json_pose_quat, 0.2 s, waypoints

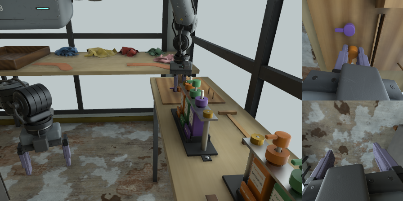R 391 24 750, 0 0 -100, 0 -100 0, 94. L 164 575 841, 0 0 -100, 46 89 0, 24. Base. Camera 938 128 1163, -85 34 -40, 37 93 1
{"right": {"position": [0.391, 0.024, 0.750], "rotation": [0.000, -1.000, 0.000, 0.000], "gripper": 0.094}, "left": {"position": [0.164, 0.575, 0.841], "rotation": [0.001, -0.239, -0.971, 0.000], "gripper": 0.024}, "base": [0.000, 0.000, 0.000]}

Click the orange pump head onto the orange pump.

{"left": {"position": [0.229, 0.549, 0.921], "rotation": [0.000, -0.448, -0.894, -0.002], "gripper": 0.013}}
